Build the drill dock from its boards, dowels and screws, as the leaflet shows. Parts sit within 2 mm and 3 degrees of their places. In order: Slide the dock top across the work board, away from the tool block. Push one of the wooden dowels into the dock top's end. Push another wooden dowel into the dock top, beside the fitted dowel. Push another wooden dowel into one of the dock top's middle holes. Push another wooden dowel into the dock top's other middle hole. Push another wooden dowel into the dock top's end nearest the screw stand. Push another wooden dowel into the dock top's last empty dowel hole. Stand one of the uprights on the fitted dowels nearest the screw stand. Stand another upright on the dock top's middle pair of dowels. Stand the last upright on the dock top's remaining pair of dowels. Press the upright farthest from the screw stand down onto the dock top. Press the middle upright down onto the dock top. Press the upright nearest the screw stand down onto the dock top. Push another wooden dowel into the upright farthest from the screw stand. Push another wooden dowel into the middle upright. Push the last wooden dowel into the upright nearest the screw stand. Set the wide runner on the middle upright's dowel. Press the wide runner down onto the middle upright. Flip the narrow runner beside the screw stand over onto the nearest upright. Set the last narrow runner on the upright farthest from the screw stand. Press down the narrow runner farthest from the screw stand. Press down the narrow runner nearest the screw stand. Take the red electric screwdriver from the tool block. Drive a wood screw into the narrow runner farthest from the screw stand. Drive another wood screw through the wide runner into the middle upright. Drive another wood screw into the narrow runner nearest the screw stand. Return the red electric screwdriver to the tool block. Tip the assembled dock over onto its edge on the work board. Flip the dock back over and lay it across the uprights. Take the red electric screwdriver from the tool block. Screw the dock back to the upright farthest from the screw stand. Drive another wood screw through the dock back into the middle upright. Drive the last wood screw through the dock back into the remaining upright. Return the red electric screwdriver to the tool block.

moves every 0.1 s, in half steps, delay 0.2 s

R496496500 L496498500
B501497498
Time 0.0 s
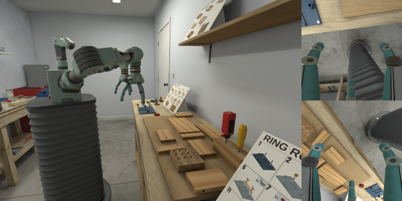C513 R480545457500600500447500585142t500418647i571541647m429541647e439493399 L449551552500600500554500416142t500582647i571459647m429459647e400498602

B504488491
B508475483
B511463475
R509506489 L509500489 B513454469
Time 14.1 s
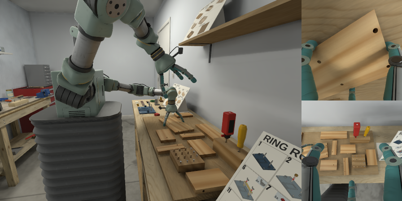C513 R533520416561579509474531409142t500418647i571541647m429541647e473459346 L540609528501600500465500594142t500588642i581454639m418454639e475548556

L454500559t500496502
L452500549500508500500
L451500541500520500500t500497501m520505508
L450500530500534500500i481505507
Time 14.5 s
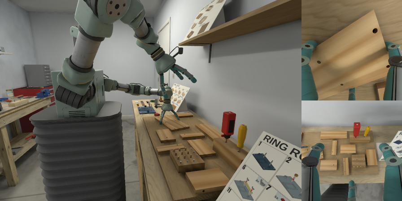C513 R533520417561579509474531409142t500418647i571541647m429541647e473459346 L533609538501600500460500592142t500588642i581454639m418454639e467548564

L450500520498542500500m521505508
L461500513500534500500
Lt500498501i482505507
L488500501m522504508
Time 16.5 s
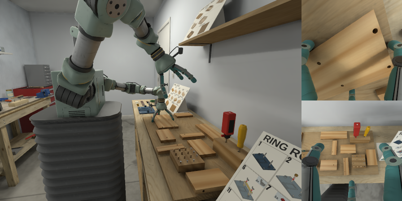C513 R533520417561579509474531409142t500418647i571541647m429541647e474459346 L523609545501600500483500598142t500596636i585451636m413451634e457547572

L498434498i501499499
L498434498
L498452498
L498472498
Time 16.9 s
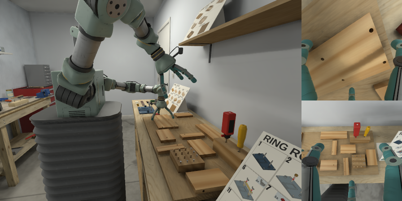C513 R533520417561579509474531409142t500418647i571541647m429541647e474459346 L523604545501600500483500599142t500600634i587450635m413450634e458544572

Lt500501500
hold
hold
hold
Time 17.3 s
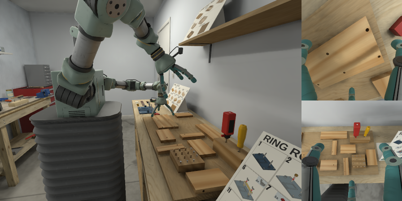C513 R533520417561579509474531409142t500418647i571541647m429541647e474459346 L523598545501600500483500598142t500601634i587449634m413450634e458541573

hold
hold
hold
L500498498
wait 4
Lt500498501i499501501m501500501
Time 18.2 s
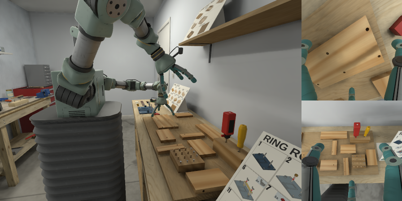C513 R533520417561579509474531409142t500418647i571541647m429541647e474459346 L523598545501600500483500598142t500601634i587449634m413450634e458541573

Lt500494504i495503504m505503504
Lt500487509i489506509m511506509
Lt500484511i486508511m514508511
Lt500487508i488507509m512507509
Lm508504505
hold
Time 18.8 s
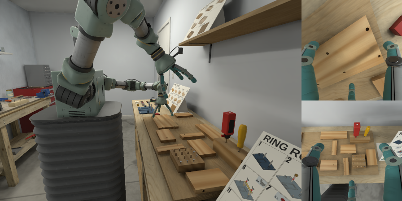C513 R533520417561579509474531409142t500418647i571541647m429541647e474459346 L523598545501600500483500599142t500587645i576456643m424456644e458541573

hold
R496498496t500501500i499500500m501500500 L496496496t500499500i499501500m501501500
R485498481500500504500t500509500i492496500m508496500 L498490478500508500500t500491500i492505500m508505500
R473498460499502508500t500512500i490494500m510494500 L499482454500516500500t500489500i490506500m510506500
R453496430499502516500t500511500i491494500m509494500 L502468418500528500500t500490499i491505499m509505499
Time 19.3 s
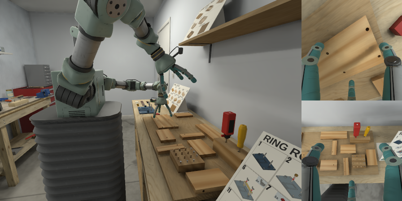C513 R533520417561579509474531409142t500418647i571541647m429541647e474459346 L523598545501600500483500599142t500581647i571459647m429459647e458541573

R439496405498504522500t500508499i491495499m509495499 L504458390500538500500t500492499i491505499m509505499
R428496388498504528500t500506500i491495500m509495500 L506454368500548500500t500494500i490506500m509506500
R422498382498504530500t500505500i491495500m509495500e440544411 L506454360500552500500t500495500i489506500m510506500
R420498382498504534500t500506500i490494500m510494500e440548415 L506460358500556500500t500494500i489506500m511506500
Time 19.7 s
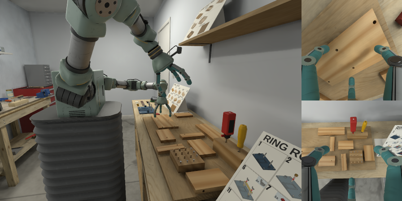C513 R527520408556583508471528409119t500432647i558534647m442534647e468461339 L524594535501600500495500600119t500568646i558466647m442466647e462539570

R420498382495506536500t500507500i490494500m510494500e441550424 L506466358500560500500t500493500i490506500m510506500
R422498384495506538500t500508500i490494500m510494500 L504476360500564500500t500492500i490506500m510506500
R422500386495506538500t500508500i490494500m510494500 L504484360500570500500t500492500i490506500m510506500
R424506388495506538500t500508500i490494500m510494500 L504490358500572500500t500491500i490506500m510506500
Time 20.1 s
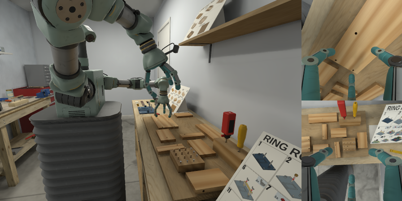C513 R515520389541591506464522409095t500440647i546527647m454527647e457468324 L525588512501600500525500597094t500560647i545474647m454474647e474536561

R424516390495506536500t500508500i490494500m510494500 L505494356500576500500t500491500i490506500m510506500
R427530394494506534500t500509500i489494500m511494500 L505496356500576500500t500490500i490506500m511506500
R431544397494506530500t500512500i489494500m511494500 L504498358500578500500t500488500i489506500m511506500
R433558401494504528500t500512500i489494500m511494500e468590450 L506498358500578500500t500488500i489506500m511506500
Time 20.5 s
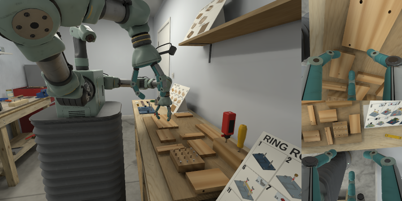C513 R502521371522598504458513410070t500450647i535520647m465520647e447477314 L526586489500600500560500580069t500549647i534481647m466481647e486533547

R437568407494504524500t500512500i489494500m511494500 L506496358498578500500t500488500i489506500m511506500
R445564424495504520500t500512500i489494500m511494500 L507496356498576500500t500488500i490506500m510506500
R458554443495502514500t500512500i495497500m505497500 L505496356498574500500t500488500i495503500m505503500
R474532466t500513500i496497500m505497500 L504498358500570500500t500488500i496502500m504503500e530490366
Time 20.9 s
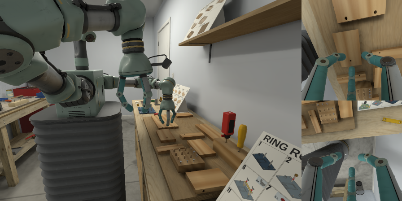C513 R491530355507600502455505411041t500465647i522513647m478513647e440492305 L527586466500600500588500547039t500535647i521488647m479488647e495530529

R485516485t500505500i497498499m503498499 L504498360500566500500t500496500i498501499m502501499
Rt500511495i483490491m517490491 L504498358498562500500t500489495i484510491m517510491
Rt500504500i499499500m501499500 L504498358498558498500t500496500i499501500m501500500
Rt500509497i490495495m509494495 L504498362498554498500t500492497i492505496m508505496
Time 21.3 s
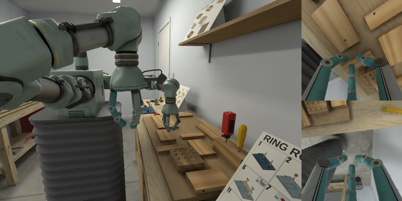C513 R486537347501600501454501411021t500479647i515509647m486509647e438503302 L527586443499600501600501508021t500521647i515491647m485492647e500528508

Rt500517491i482490486m518490486 L503502370498548498500t500483491i481510486m518510486
Rt500499501i506503502m494504502 L501520398498536498500t500500501i501499500m499499500
Rt500494504 L501540432498526498500t500506505i508494505m492494505
L498538466t500506504i509494505m492494505
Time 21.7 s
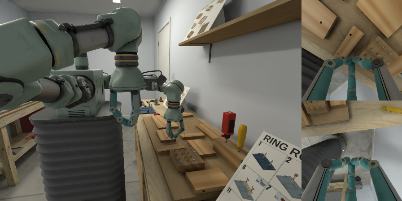C513 R485538347500600500454500411000t500490643i506502642m494502642e438503302 L528586420499600500597501477000t500510642i506498642m494498642e500526485

Ri504503502 Li505496503
hold
L496500502500500500500
hold
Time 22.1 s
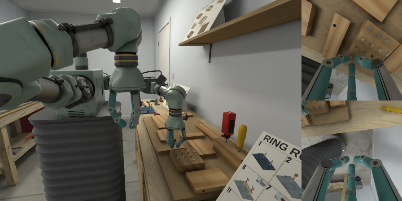C513 R485538347500600500454500411015t500484647i513507646m487508646e438502302 L529592411500600500594500466015t500516647i513493646m487493647e498529475

hold
hold
hold
hold
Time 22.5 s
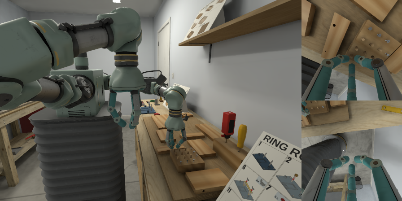C513 R485538347500600500454500411016t500484647i514508646m486508646e438502302 L528592411500600500594500466015t500516647i513492647m486492647e498529475

R498496506 L498496506
hold
hold
hold
R496496502 L496498504
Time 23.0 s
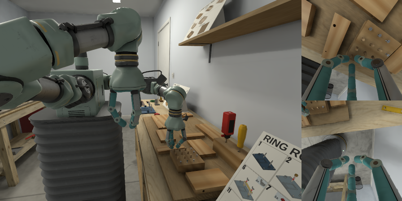C513 R485538348500600500454500411016t500484647i514508646m486508646e438502302 L529592411500600500594500466016t500516647i513492647m486492647e498529475

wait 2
L496508504
L496518504
L496524504
L498524504
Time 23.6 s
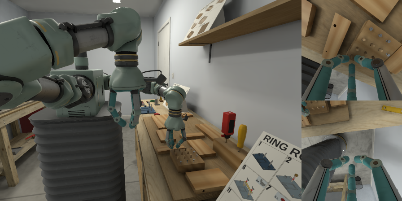C513 R485537348500600500454500411016t500484647i514508646m486508646e438502302 L528593412500600500594500466016t500516647i513492647m486492647e498529476

hold
L498508502
hold
L496498502
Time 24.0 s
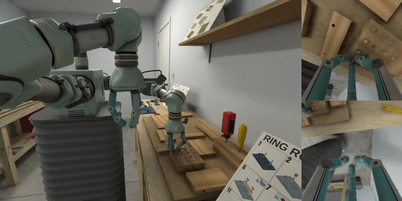C513 R485537348500600500454500411016t500484647i514508646m486508646e438502302 L528597412500600500594500466016t500516647i513492647m486492647e498532476

hold
hold
hold
Lt500495500i496503500m505502500
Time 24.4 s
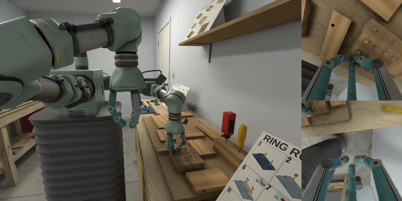C513 R485537348500600500454500411016t500484647i514508646m486508646e438502302 L528597412500600500594500466016t500516647i513492647m486492647e498532476

hold
Lt500495500i495503500m505503500
Lt500495500i495503500m505503500
Lt500495500i495503500m505503500
Lt500498499i497502498m504502498
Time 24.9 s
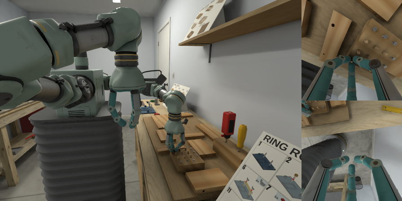C513 R485537348500600500454500411016t500484647i514508646m486508646e438502302 L528597412500600500594500466007t500511647i510495647m490494647e498532476

L498490502i497502497
L498476502t500498498m503502497
L498454504i497501498
L496432506e502464504
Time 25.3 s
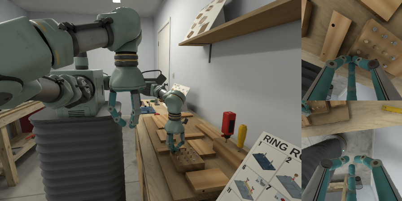C513 R485537348500600500454500411016t500484647i514508646m486508646e438502302 L528597412500600500594500466004t500510647i509495647m492495648e498532476

L496428528
L495442562
L497466600
L497486626
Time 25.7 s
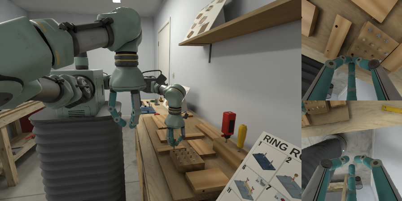C513 R485537348500600500454500411016t500484647i514508646m486508646e438502302 L528588413500600500594500466004t500510647i509495647m491495647e499527477

L498498640
L497502644
L497502646
L495502644e481504629
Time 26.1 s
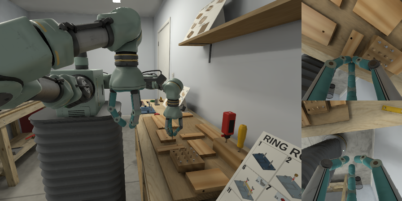C513 R485537348500600500454500411016t500484647i514508646m486508646e438502302 L529585430500600500594500467004t500510647i509495647m491495647e501524495

L495502646e473508626
L497504646
L497502646
L497502646
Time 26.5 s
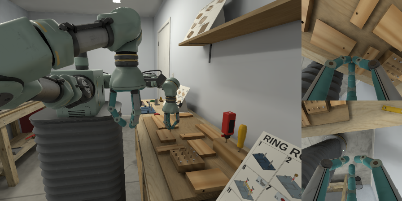C513 R485537348500600500454500411016t500484647i514508646m486508646e438502302 L529586453500600500594500467004t500510647i509495647m491495647e499525517

L497502646
L497502646
L497502646
L495504646
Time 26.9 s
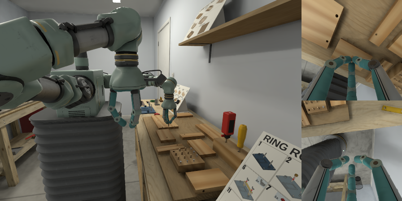C513 R485537348500600500454500411016t500484647i514508646m486508646e438502302 L529586476500600500594500466004t500510647i509495647m491495647e492524536

L497504646
L497504646
L497504646
L495502644
